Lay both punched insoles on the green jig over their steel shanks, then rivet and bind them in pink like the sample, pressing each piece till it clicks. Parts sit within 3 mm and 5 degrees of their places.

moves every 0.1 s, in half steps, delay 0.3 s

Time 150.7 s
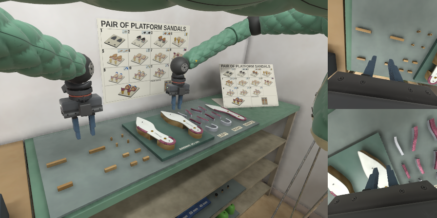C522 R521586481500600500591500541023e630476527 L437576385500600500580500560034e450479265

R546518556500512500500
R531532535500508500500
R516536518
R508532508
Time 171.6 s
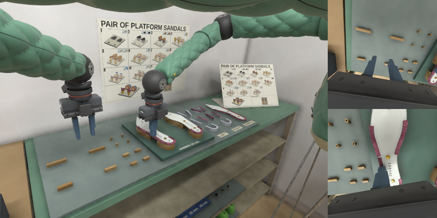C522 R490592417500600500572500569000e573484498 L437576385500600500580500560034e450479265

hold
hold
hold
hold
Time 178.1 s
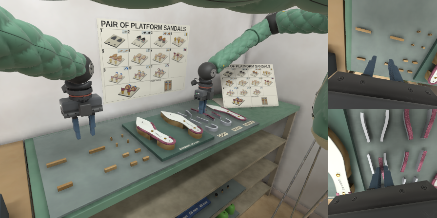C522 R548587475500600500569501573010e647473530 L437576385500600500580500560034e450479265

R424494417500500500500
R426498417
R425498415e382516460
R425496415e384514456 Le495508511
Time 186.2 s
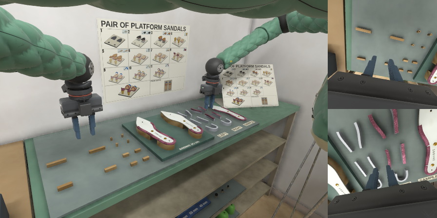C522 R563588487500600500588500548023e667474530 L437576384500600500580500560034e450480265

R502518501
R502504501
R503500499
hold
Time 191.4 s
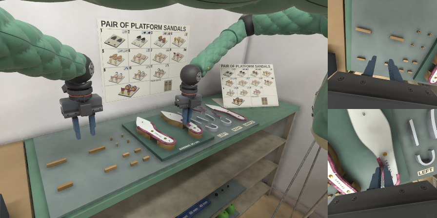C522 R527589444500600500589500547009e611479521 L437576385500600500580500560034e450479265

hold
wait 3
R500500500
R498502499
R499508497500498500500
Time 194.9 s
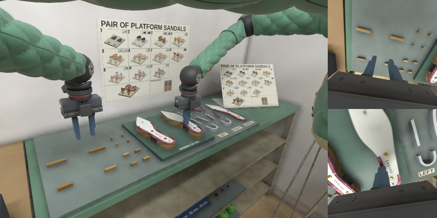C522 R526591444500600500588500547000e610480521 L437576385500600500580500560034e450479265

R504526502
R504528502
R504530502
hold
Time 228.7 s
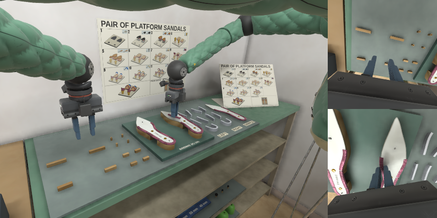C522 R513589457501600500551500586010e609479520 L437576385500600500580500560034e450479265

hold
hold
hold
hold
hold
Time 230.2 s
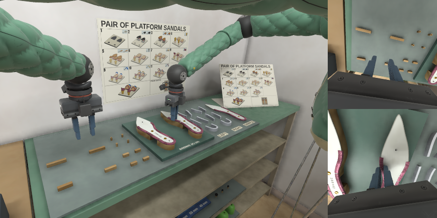C522 R513592457500600500551500586010e608481520 L437576385500600500580500560034e450479265

hold
R504496502499500502510
R504496502499500502507
hold
R503498499
R503494499
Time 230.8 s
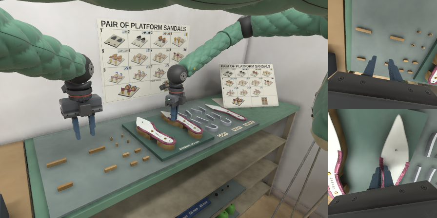C522 R513592457500600500551501586018e609481520 L437576385500600500580500560034e450479265

R503488499
R502486501
hold
hold
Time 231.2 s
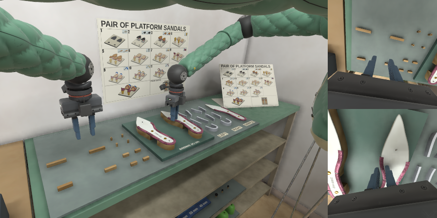C522 R513591457500600500551500586017e609481520 L437576385500600500580500560034e450479265

R504498500500500500483
hold
hold
hold
hold
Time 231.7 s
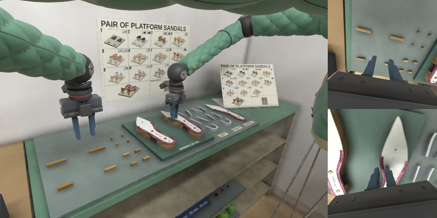C522 R514590457500600500551500586008e609480520 L437576385500600500580500560034e450479265

R502500501
R502504501e487502495
R503514499e485508494
R503520499e487516495
R504524500e486526492
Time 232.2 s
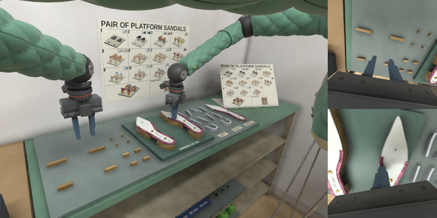C522 R513591457500600500551500586000e609480520 L437576385500600500580500560034e450479265

R504528500
R504530500
hold
hold
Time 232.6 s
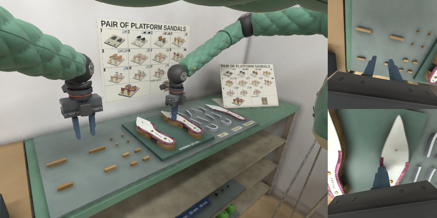C522 R513592457499600500551500586000e608480520 L437575384500600500580500560034e450478266

hold
hold
R504522500
R504510500
R506478500
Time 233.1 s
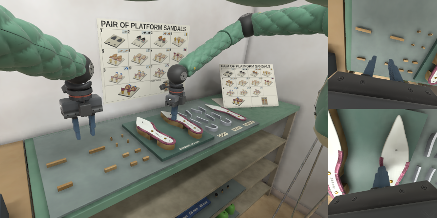C522 R513592457500600500551500586000e608481520 L437576384500600500580500560034e449478266

R509442504
R520408510502504501500
R536400522502508501540e541448515
R558418537500510500540e563458520
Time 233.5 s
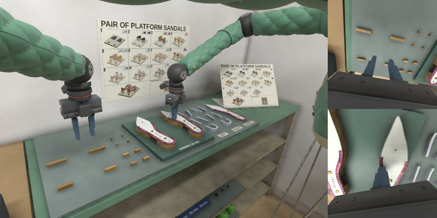C522 R514587457500600500551500586000e610478521 L437577385500600500580500560034e450478266

R573440554498514499540e581470523 Le496504514
R585468566498518499540e596486525
R590486570500520500540e601494523
R595502570500522500534e605510518
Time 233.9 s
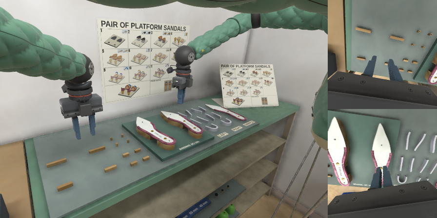C522 R525570465500600500557500582028e626467526 L437576384500600500580500560034e450479265

R592498571500522500500e608506512
R593498569501520498500e607508508 Le499504513
R588496565501520498500e596504503
R579498559500518500500
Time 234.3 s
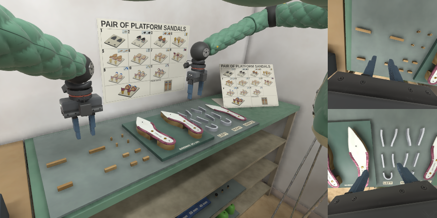C522 R544569480499600500570501572080e652466530 L437576385500600500580500560034e450479265

R563500546500514500500
R543502531
R522498516500504500500
R508498506
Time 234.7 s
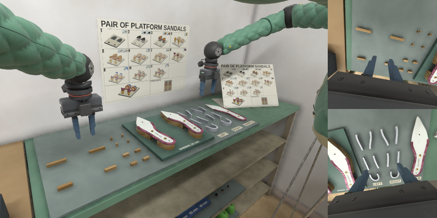C522 R561568493500600500578500562080e673467529 L437576384500600500580500560034e450477265

hold
hold
hold
hold
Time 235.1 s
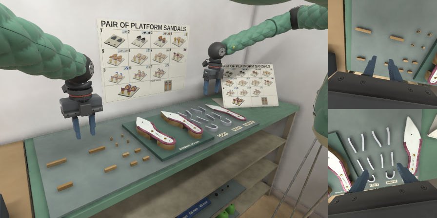C522 R563568495500600500580501561080e677468529 L437576385500600500580500560034e450477266

hold
hold
hold
hold
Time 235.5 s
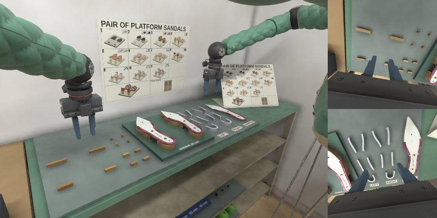C522 R564568495500600500580500561080e677468529 L437576385500600500580500560034e450477266

hold
hold
hold
hold
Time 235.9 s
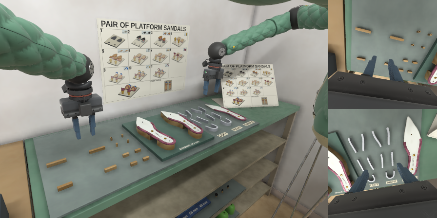C522 R563568495500600500579500561080e677468529 L437576385500600500580500560034e450477266

done
